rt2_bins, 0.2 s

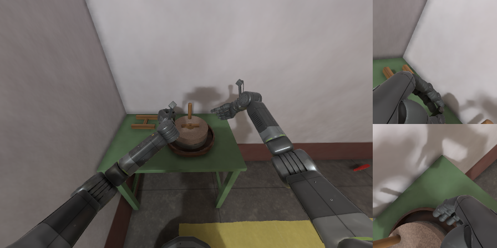R 716 -167 210, 25 82 -52, 58 -55 -60, 76, tips 15 1 124, 21 92 126, 4 92 125, -13 92 122, -27 93 108. L 677 80 229, 79 -45 -41, -49 -87 0, 7, tips 15 -35 124, 24 -56 125, 6 -58 125, -10 -43 56, -22 -42 51. Base. Camera 99 15 655, 75 -1 -66, -1 -100 1

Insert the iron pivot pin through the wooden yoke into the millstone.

0 128 128 128 128 128 128 53 128 128 128 128 128 128 128 128 128 128 128 128 128 128 128 136 98 127 128 128 112 255 128 128 128 128 128 128 128 128 128 128 128 128 128 128 128 128 128 128
